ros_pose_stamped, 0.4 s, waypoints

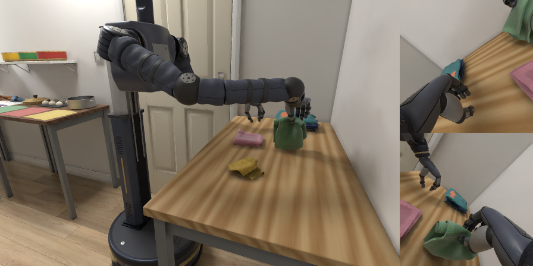R 669 25 937, 10 38 -92, 13 91 39, 9, tips 16 36 123, 21 60 125, 4 61 125, -13 55 122, -28 57 109. L 492 272 857, 20 4 -98, -96 -21 -21, 23, tips 15 -28 124, 21 -66 125, 4 -66 125, -12 -67 121, -27 -69 109. Base. Camera 650 -878 1172, -36 87 -32, 93 38 -2
right_pose: {position: {x: 0.6693, y: 0.0253, z: 0.9368}, orientation: {x: 0.074, y: 0.977, z: 0.199, w: 0.037}}
right_gripper: {position: 0.0092}
right_thumb: {thumb_x: 0.0159, thumb_y: 0.0364, thumb_z: 0.1233}
right_index: {index_x: 0.0210, index_y: 0.0604, index_z: 0.1252}
right_middle: {middle_x: 0.0039, middle_y: 0.0607, middle_z: 0.1252}
right_ring: {ring_x: -0.0126, ring_y: 0.0553, ring_z: 0.1216}
right_little: {little_x: -0.0278, little_y: 0.0567, little_z: 0.1089}
left_pose: {position: {x: 0.4924, y: 0.2721, z: 0.8574}, orientation: {x: -0.773, y: 0.625, z: -0.066, w: 0.082}}
left_gripper: {position: 0.0232}
left_thumb: {thumb_x: 0.0148, thumb_y: -0.0278, thumb_z: 0.1242}
left_index: {index_x: 0.0209, index_y: -0.0659, index_z: 0.1252}
left_middle: {middle_x: 0.0041, middle_y: -0.0662, middle_z: 0.1252}
left_ring: {ring_x: -0.0124, ring_y: -0.0667, ring_z: 0.1213}
left_little: {little_x: -0.0273, little_y: -0.0690, little_z: 0.1093}
base: {forward: 0.0000, left: 0.0000, turn_left: 0.000}

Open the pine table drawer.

right_pose: {position: {x: 0.6593, y: 0.0124, z: 0.9765}, orientation: {x: 0.064, y: 0.975, z: 0.211, w: 0.013}}
right_gripper: {position: 0.0000}
right_thumb: {thumb_x: 0.0160, thumb_y: 0.0417, thumb_z: 0.1217}
right_index: {index_x: 0.0203, index_y: 0.0558, index_z: 0.1233}
right_middle: {middle_x: 0.0042, middle_y: 0.0580, middle_z: 0.1239}
right_ring: {ring_x: -0.0126, ring_y: 0.0558, ring_z: 0.1213}
right_little: {little_x: -0.0279, little_y: 0.0566, little_z: 0.1089}
left_pose: {position: {x: 0.4924, y: 0.2721, z: 0.8578}, orientation: {x: -0.773, y: 0.625, z: -0.066, w: 0.082}}
left_thumb: {thumb_x: 0.0148, thumb_y: -0.0280, thumb_z: 0.1242}
left_index: {index_x: 0.0209, index_y: -0.0655, index_z: 0.1251}
left_middle: {middle_x: 0.0041, middle_y: -0.0661, middle_z: 0.1252}
left_little: {little_x: -0.0272, little_y: -0.0688, little_z: 0.1093}
